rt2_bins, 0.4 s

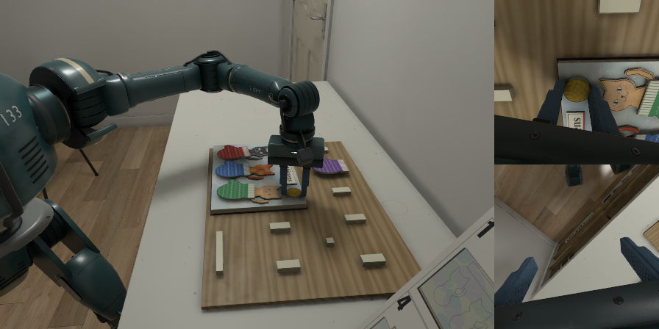R 312 -163 1133, 0 0 -100, 0 100 0, 110. L 465 400 838, 0 0 -100, -94 -35 0, 32. Base. Camera 708 -182 1290, -45 72 -53, 86 51 -3

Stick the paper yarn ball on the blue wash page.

0 128 128 128 128 128 128 0 128 128 126 128 128 129 195 128 128 128
